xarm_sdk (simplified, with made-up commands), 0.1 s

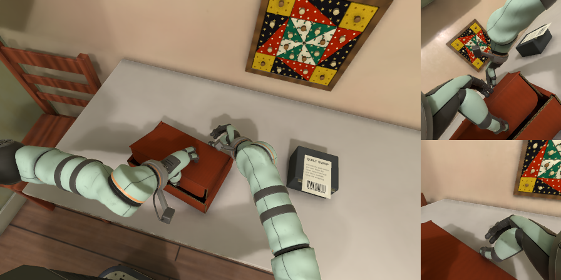R 629 -111 71, -5 67 -74, 100 7 0, 17, tips 13 25 104, 18 55 105, 3 55 105. L 488 -95 114, 27 -10 -96, -94 19 -29, 59, tips 11 -1 104, 17 -73 106, 3 -73 105. Base. Camera 262 -219 659, 52 16 -84, 39 -92 6
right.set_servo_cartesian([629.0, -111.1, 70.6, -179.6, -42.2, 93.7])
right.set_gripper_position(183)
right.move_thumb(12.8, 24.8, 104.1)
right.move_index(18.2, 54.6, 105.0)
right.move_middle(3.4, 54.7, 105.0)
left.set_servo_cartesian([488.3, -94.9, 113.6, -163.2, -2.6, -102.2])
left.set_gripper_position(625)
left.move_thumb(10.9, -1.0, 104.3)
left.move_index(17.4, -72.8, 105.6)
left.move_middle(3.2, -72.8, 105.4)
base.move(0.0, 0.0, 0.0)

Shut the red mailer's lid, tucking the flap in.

right.set_servo_cartesian([627.9, -111.4, 68.8, -179.8, -42.2, 93.9])
right.set_gripper_position(251)
right.move_thumb(10.1, 18.5, 104.4)
left.set_servo_cartesian([480.9, -94.6, 104.4, -157.4, -2.4, -102.5])
left.set_gripper_position(460)
left.move_thumb(11.9, -7.0, 105.1)
left.move_index(17.4, -71.8, 105.6)
left.move_middle(3.4, -71.4, 105.4)
base.move(-0.1, 0.1, 0.0)
